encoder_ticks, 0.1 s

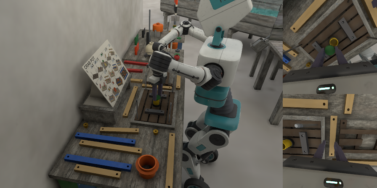R joints 103 21 -108 96 -78 77 63, 444 -61 90, -3 0 -100, 14 -99 -1, 38. L joints -53 140 51 127 106 -65 57, 351 178 113, -1 1 -100, -27 -96 -1, 42. Torso joints 314. Base. Camera -17 1189 900, 35 -74 -58, -91 -43 -1
3215,2284,825,3136,1163,2919,2769,38,1449,3640,2623,3488,3259,1312,2695,42,314,0,0,2048

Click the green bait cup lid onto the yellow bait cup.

3204,2304,812,3154,1128,2900,2706,38,1412,3685,2648,3454,3254,1329,2716,29,314,0,0,2048
